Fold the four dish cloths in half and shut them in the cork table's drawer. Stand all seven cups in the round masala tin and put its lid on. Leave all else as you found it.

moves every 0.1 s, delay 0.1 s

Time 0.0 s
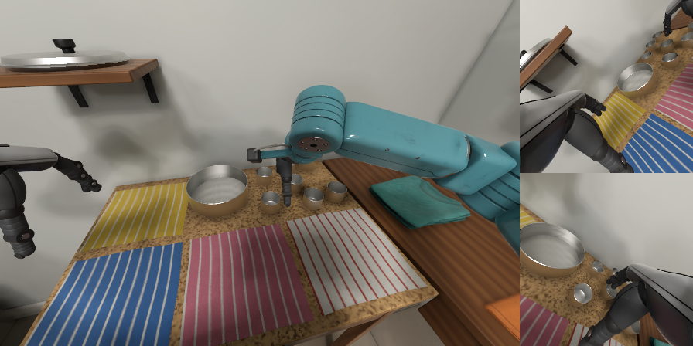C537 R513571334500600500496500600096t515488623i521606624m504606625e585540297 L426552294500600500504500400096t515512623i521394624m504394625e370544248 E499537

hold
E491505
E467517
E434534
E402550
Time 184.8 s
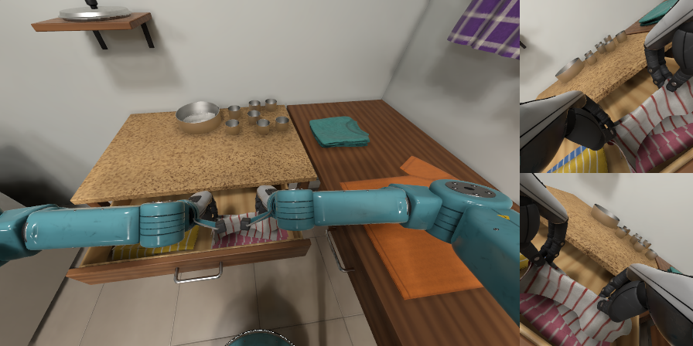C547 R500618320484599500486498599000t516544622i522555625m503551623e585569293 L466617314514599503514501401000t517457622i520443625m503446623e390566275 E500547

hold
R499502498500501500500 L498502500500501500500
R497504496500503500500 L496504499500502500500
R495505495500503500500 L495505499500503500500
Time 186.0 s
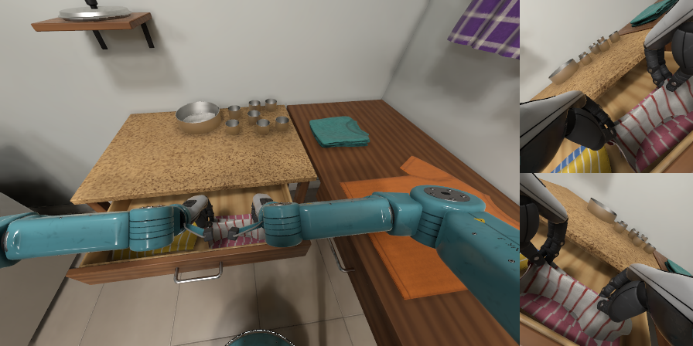C547 R496622316484599501495498600000t516544622i522555625m503551623e579572293 L462622314514599502505501400000t517457622i520443625m503446623e385566270 E500547

R496504497500503500500 L497504500500502500500
R496504497500502500500 L497504500500502500500
R497504498500502500500 L497504500500502500500
R499503499
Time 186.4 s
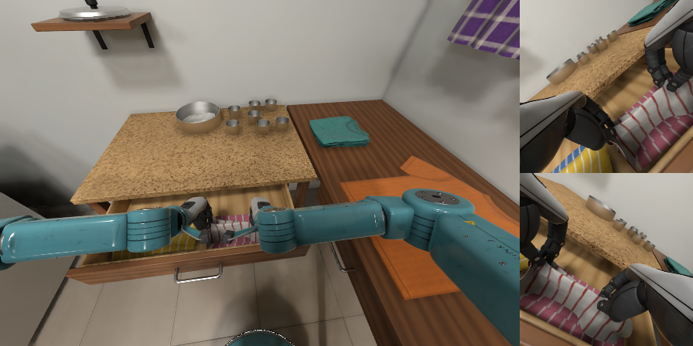C547 R495624314484599502498498600000t516544622i522555625m503551623e577574293 L461624314514599501502501400000t517457622i520443625m503446623e384565268 E500547

L499501500500501500500
Rt503526486
hold
hold
R500502502501501500500 L500502503501500500500
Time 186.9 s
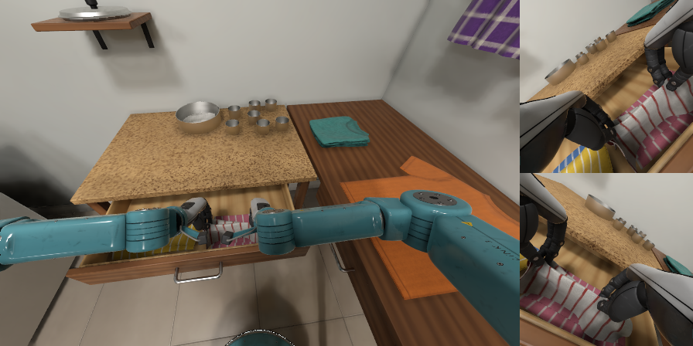C547 R495624314484599502499498600000t516544622i522555625m503551623e576575292 L460624314514599501500501400000t517457622i520443625m503446623e383565268 E500547

R500504504502501500500 L501504506502501500500
R500505505503501500500 L501505508503502500500e501500502
R500505506503501500500 L500505508503501500500e501499502
R500505506503502500500 L500505507503501500500
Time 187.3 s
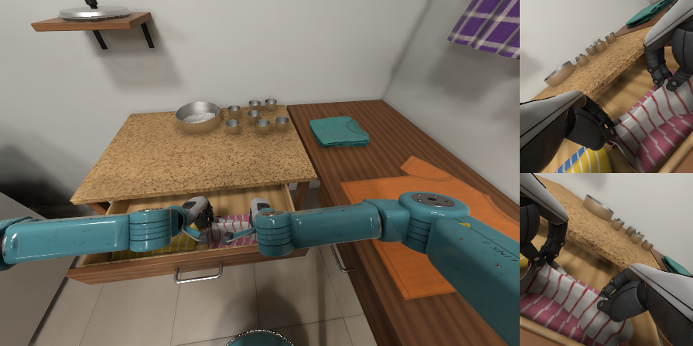C547 R495626316484599505501495600000t516544622i522555625m503551623e576576292 L460626316514599504499504400000t517457622i520443625m503446623e384565268 E500547

R500505506503502500500 L500505507503501500500
R501505506504501499500 L501505507504501500500
R501506506504501499500 L501506508504501499500
R501506506504501500500 L501506507504501499500
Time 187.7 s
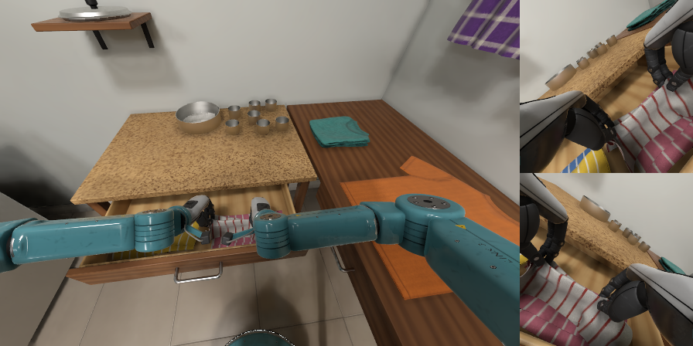C547 R495628319485598510503490599000t516544622i522555625m503551623e575577292 L460628320514599509498509400000t517457622i520443625m503446623e384566268 E500547

R501506506504501500500 L501506507504501500500
R501506507504501500500 L501506508504501500500
R500506507503501500500e498500501 L500506508504501500500
R500506506503501500500 L500506508504501500500
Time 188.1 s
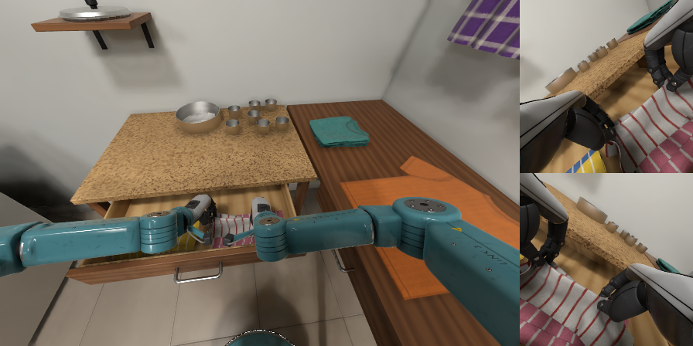C547 R495631322485598516504485599000t516544622i522555625m503551623e575578291 L461631323515598514496515401000t517457622i520443625m503446623e385569268 E500547

R501506506504501500500 L501506507504501500500
R501506506504501500500 L501505507504501499500
R501505506504501500500 L500505506503501499500
R500505505504500500500 L500506506503500500500
